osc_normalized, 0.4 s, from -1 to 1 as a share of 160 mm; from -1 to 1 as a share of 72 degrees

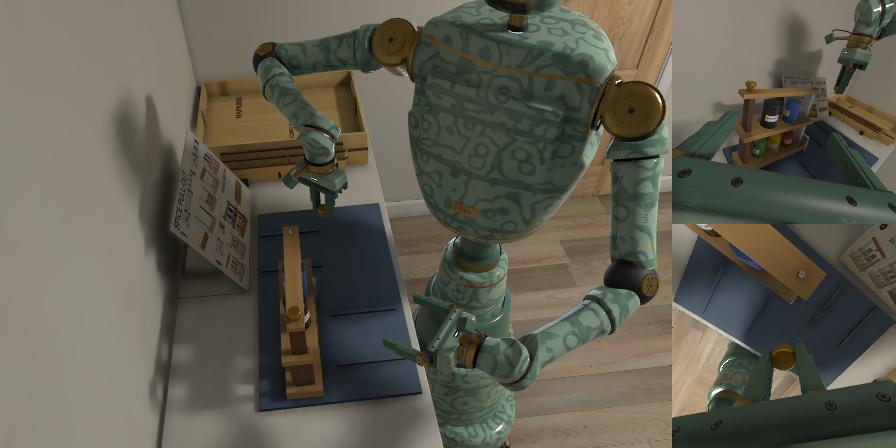R 272 -293 327, 0 0 -100, -4 -100 0, 26. L 454 20 330, 0 -99 -11, -100 0 -1, 110. Base. Camera 1071 305 1250, -58 -41 -70, -55 84 -3

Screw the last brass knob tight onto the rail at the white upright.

[0.373, -0.197, 0.177, 0.001, 0.000, 0.093, 1.00, 0.000, 0.000, 0.000, 0.000, 0.000, 0.000, -1.00, 0.000, 0.000, 0.000]
